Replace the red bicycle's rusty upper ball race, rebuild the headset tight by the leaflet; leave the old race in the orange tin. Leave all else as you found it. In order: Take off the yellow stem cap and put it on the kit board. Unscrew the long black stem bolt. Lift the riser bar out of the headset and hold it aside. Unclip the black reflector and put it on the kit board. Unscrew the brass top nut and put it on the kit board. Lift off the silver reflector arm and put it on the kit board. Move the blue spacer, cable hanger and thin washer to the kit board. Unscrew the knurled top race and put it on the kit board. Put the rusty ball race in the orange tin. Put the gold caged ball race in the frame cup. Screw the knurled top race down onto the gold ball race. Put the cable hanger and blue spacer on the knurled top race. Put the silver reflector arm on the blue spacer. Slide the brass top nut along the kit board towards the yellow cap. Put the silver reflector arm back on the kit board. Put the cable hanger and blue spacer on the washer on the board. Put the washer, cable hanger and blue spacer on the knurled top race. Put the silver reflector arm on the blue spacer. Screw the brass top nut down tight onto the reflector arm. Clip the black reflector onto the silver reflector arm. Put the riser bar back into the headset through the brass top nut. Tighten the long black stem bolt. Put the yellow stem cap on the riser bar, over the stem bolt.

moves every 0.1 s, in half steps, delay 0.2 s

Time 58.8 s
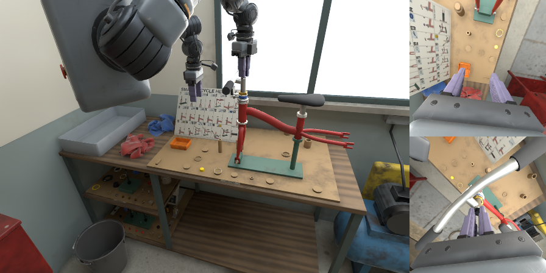C530 R536561475500600500562500579011e520460404 L485588493500600500467500406057e440486541

R500500500500396500500
R500500500500404498511
R500500500500442498500
R500500500498480500500
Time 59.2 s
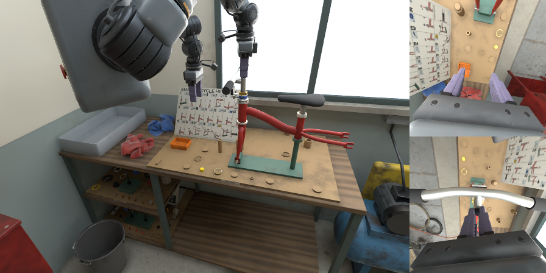C530 R536561475500600500490500600011e518458405 L485588493500600500467500406057e440486541

hold
R500500500500500500500
hold
R500498500500508500500
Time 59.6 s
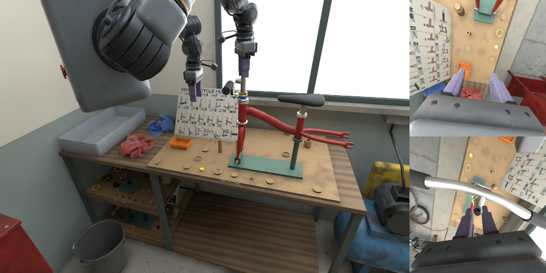C530 R536561475500600500481500598022e517458405 L485588493500600500467500406057e440486541

R500500500500546500500
R500500500500584500500
R500500500500602500500
R500500500500606500500
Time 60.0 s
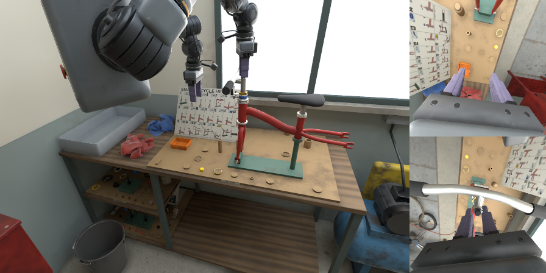C530 R536561475500600500514500599022e520460404 L485588493500600500467500406057e440486541

R500500500500606500500
R502500500500606500500
R500500500500604500500
R498500500500606500500
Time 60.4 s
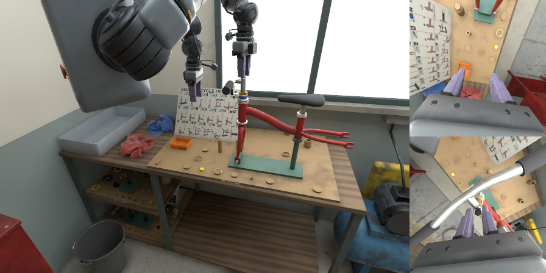C530 R536560475500600500581500558022e525465403 L485588493500600500467500406057e440486541

R500500500500606498500
R500500500500606500500
R500500500500606500500
R500502500500606500500e506508500
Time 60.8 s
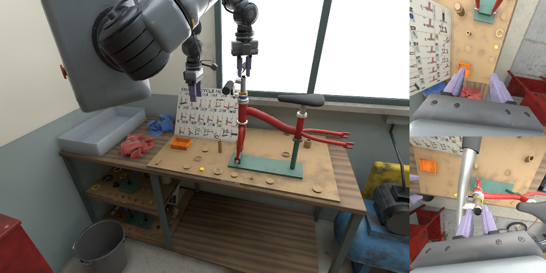C530 R535560475500600500598500482022e530471403 L485588493500600500467500406057e440486541

R500502500500606500500e502502500
R500500500500604500500e500500500
R500500500500606500500e498498500
R500500500500606500500e500500500
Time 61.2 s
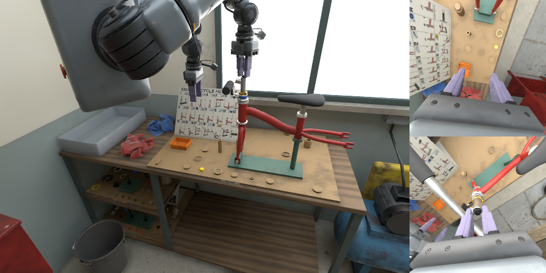C530 R536561475500600500555500417022e531473403 L485588493500600500467500406057e440486541

R500500500500606500500e500498500
R500500500500606500500e500498500
R500500500500606500500e498498500
R500500500500606500500e498498500
